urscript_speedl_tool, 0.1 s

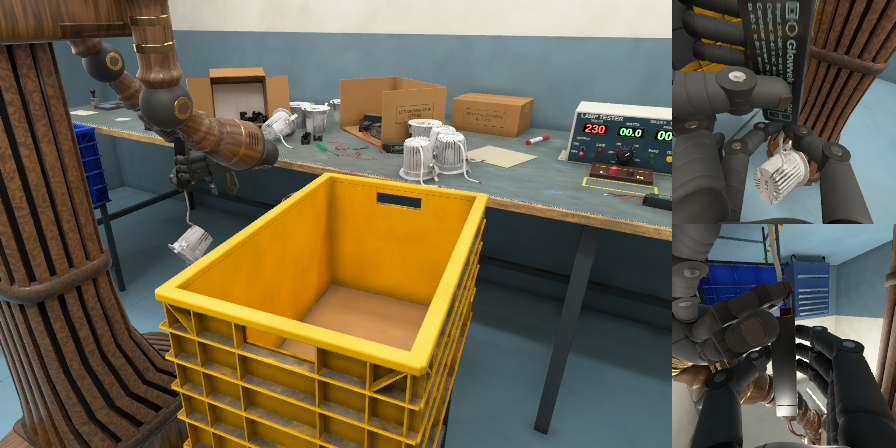R -415 371 1199, -97 18 16, -16 -1 -99, 20, tips 0 -19 144, 23 19 146, 0 18 146, -23 18 146. L -426 435 1204, 5 36 -93, -100 1 -5, 0, tips 0 7 144, 23 -78 145, 0 -8 147, -23 -80 145. Camera 1172, 0 42 91, 100 0 0

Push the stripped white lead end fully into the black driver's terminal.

speedl(in_tool([0.000, 0.000, 0.000, 0.00, 0.00, 0.00]), a=5) # right
rq_move(246) # right
set_thumb([0.000, 0.000, 0.000]) # right
set_index([0.000, 0.000, 0.000]) # right
set_middle([0.000, 0.000, 0.000]) # right
set_ring([0.000, 0.000, 0.000]) # right
speedl(in_tool([0.000, 0.000, 0.000, 0.00, 0.00, 0.00]), a=5) # left
rq_move(255) # left
set_thumb([0.000, 0.000, 0.000]) # left
set_index([0.000, 0.000, 0.000]) # left
set_middle([0.000, 0.000, 0.000]) # left
set_ring([0.000, 0.000, 0.000]) # left
